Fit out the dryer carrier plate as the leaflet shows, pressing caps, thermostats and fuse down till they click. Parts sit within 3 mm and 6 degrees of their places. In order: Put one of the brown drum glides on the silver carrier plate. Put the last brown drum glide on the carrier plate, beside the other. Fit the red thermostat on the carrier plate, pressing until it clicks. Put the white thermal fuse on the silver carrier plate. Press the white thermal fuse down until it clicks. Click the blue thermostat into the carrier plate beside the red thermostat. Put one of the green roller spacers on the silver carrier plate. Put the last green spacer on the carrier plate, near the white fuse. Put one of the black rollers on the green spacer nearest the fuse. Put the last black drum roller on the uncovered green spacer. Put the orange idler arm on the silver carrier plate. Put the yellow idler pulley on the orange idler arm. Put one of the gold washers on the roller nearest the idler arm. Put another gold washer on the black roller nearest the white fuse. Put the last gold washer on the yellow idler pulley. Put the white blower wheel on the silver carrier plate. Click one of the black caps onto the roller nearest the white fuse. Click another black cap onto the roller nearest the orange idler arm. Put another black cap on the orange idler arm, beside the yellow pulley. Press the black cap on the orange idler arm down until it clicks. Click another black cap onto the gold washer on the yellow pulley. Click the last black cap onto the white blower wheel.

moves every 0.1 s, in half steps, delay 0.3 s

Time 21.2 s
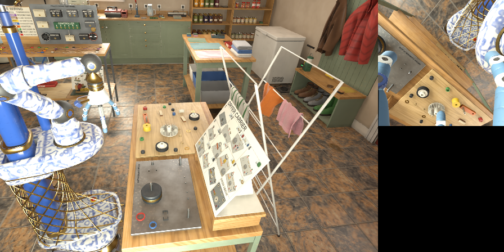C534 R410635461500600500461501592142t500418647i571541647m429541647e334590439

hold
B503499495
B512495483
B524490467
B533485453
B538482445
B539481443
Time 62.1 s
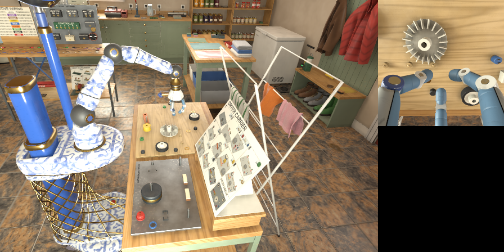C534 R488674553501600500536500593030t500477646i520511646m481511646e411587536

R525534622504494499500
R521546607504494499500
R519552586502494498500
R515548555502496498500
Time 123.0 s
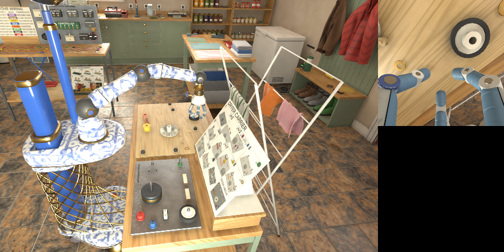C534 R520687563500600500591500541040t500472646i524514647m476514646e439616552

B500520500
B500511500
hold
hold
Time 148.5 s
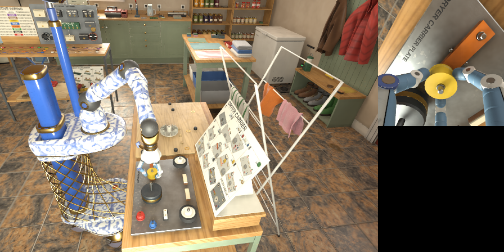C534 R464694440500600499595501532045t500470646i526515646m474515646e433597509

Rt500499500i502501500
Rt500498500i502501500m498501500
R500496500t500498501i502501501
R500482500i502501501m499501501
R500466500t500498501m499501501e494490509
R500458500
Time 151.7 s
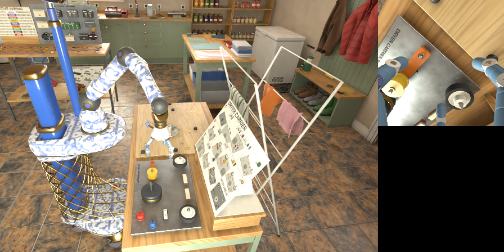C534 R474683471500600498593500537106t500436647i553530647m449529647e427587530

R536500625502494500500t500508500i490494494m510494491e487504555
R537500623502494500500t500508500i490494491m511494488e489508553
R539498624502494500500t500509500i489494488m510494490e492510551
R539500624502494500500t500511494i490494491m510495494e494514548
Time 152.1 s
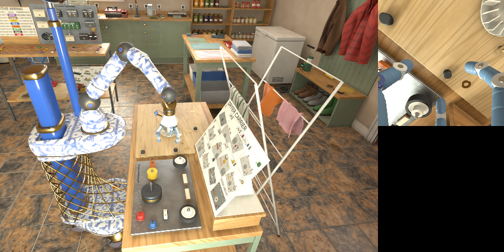C534 R482682497500600499591501541083t500445647i541524647m461522646e423585543

R538500626502494500500t500512490i491494494m508496497e496520548
R538500626500492498500t500512487i493496498m502499499
R538500626500492498500t500511490i497498499m503498499
R541500624502494498500t500509495i497499500
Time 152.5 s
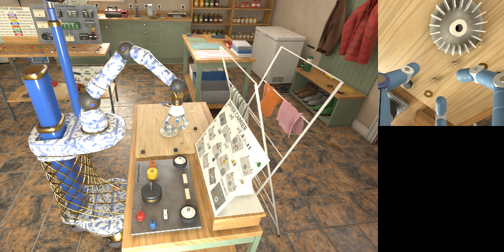C534 R490683524499600499590501544055t500456646i528516635m474515634e422588555

R541500624502494500500t500507498m502499500
R539502624502494500500t500503501i499500500e518548541
R539506624502494498500t500498501i493496496m506496497
R538512626502494498500t500494501i500499500m500499500
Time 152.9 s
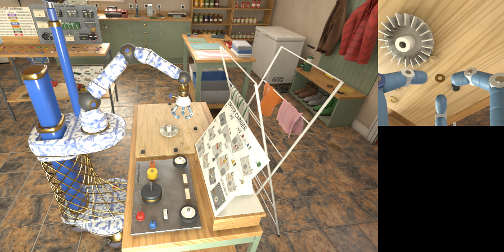C534 R499683551500600499587501549037t500471633i522512633m478513632e423594564

R541518624502494498500t500501499i501500500m499500500
R538524614502494498500t500505499
R536530601502494498500
R528530577
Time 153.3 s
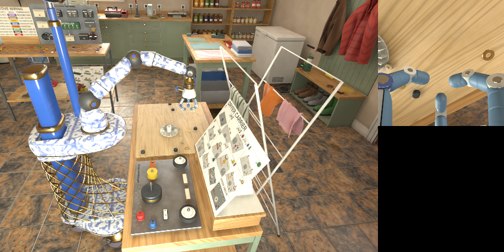C534 R507684577499600499585501553031t500471634i518510631m482510631e427605572

R520526550502498498500
R512516526
hold
hold
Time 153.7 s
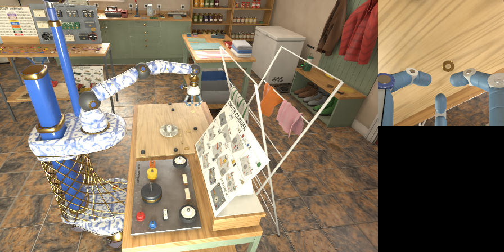C534 R514690599499600499583501556032t500476633i521512632m479511632e437624573

hold
hold
R498518498
R497536495
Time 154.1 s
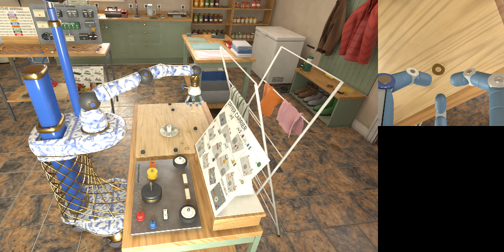C534 R515692602500600500583500556032t500476633i521512632m479512632e440629572

R497548493
R499552494
R499542496
R498524498t500503500i498499501m502499501
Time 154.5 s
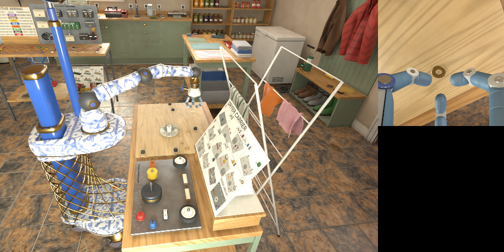C534 R515696602500600500583500556032t500476633i521512632m479512632e439629573

Rt500505500i496498501m504498501
R500502500t500505500i496498500m504498500
Rt500504500i495497500m505498500
Rt500503500i495497500m505498500
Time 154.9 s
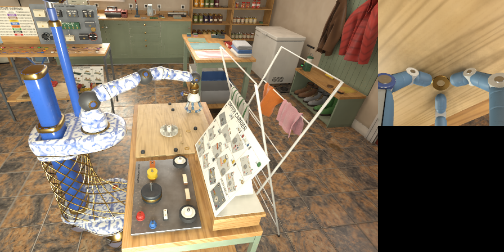C534 R515704601500600500583500556032t500477633i521512632m479511632e438630574

Rt500503500m505498500
Rt500500499i498499499m502499499
Rt500502497i495498496m505497496
R500500500i494497495
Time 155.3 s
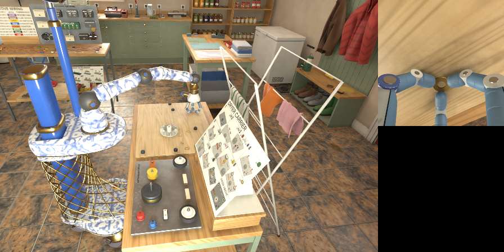C534 R515704601500600500583500556022t500482633i516509633m484509633e438631574

R500492500
R498484500i495498497
R499472496
R498462488e489478502
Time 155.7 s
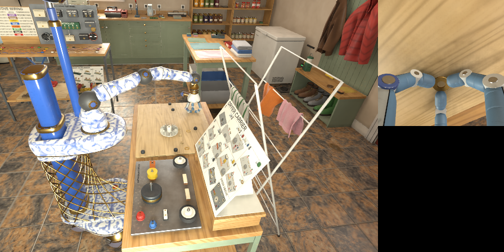C534 R515704601500600500583500556021t500481632i516509633m484509633e438631574

R489458454500504500500
R477458415500506500500
R468466385500506500500
R466478373500506502500
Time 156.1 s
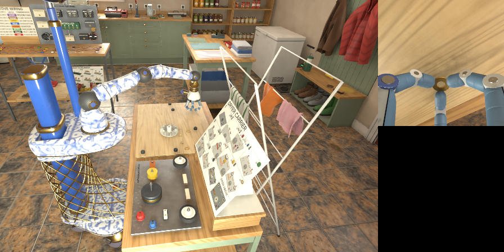C534 R515699600500600500583500556022t500481632i516509633m484509633e437627575

R464486371498506502500
R465488367498508502500e480444471
R465490367498508502500e487454468
R467492367498508502500e492460460
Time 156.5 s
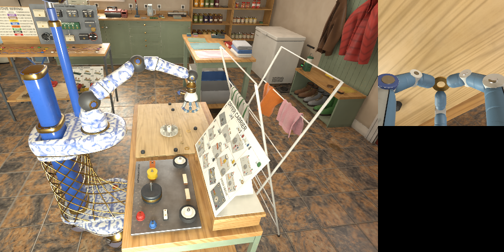C534 R509692579501600501585499552022t500481632i516509633m484509633e430609572

R467494367498508502500e495464455
R467492367498508502500e499470453
R468492369500506502500e504476450
R472492370500506500500e508482449
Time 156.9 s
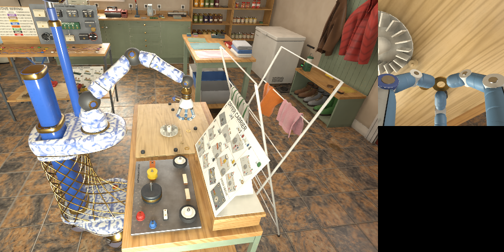C534 R502690551500600501588499548022t500481632i516509633m484509633e426598565

R477490369498508500500
R483488366498508502500
R489488367498508502500
R495486366500508500500e529512436
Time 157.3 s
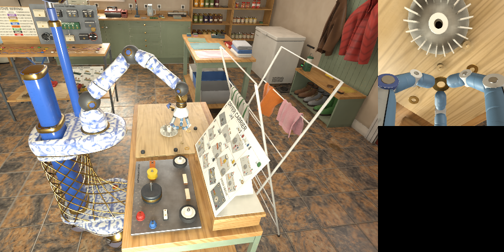C534 R494688520501600501591499542022t500481632i516509633m484509633e427591551

R503482367500508500500e533520432
R511482370498508500500e534528427
R516484379498506500500t500502499i495497497m506498496e532532426
R517484395498506498500e527534431
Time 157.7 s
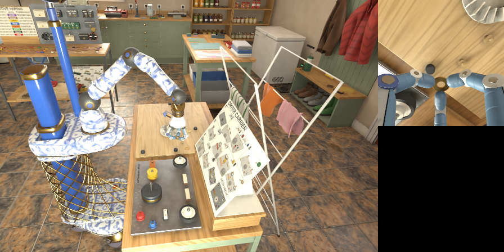C534 R492686495500600501593500538022t500481632i516509633m484509633e431592540

R516486426
R512492453
R505496479500502500500
hold
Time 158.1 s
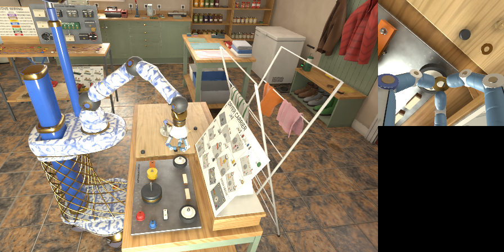C534 R494682470500600500594500533022t500481632i516508633m484509633e438599525

hold
hold
hold
hold
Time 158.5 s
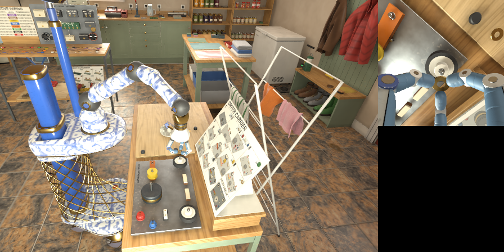C534 R496681463500600500595500532022t500481633i517508633m484509632e439602520

R502512500
R502526500502500500500
R502536498
R502534500502500500500
